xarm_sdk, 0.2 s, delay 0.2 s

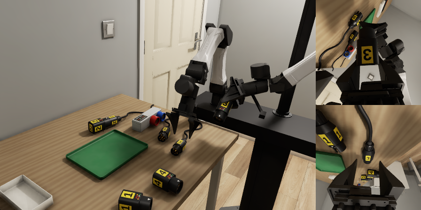R 459 -271 870, 48 6 -88, -13 99 0, 63. L 317 -175 979, 65 -72 -25, 55 22 80, 50. Camera 1229 149 1385, -74 -53 -41, -59 80 4
right.set_servo_cartesian([458.9, -270.9, 870.1, -179.9, 28.9, -172.2])
right.set_gripper_position(710)
left.set_servo_cartesian([316.9, -174.9, 978.5, 107.0, 32.8, 51.3])
left.set_gripper_position(562)

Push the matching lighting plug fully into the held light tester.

right.set_servo_cartesian([462.8, -270.3, 866.3, -180.1, 29.8, -172.2])
left.set_servo_cartesian([316.4, -174.7, 977.1, 107.4, 33.1, 51.5])
left.set_gripper_position(448)
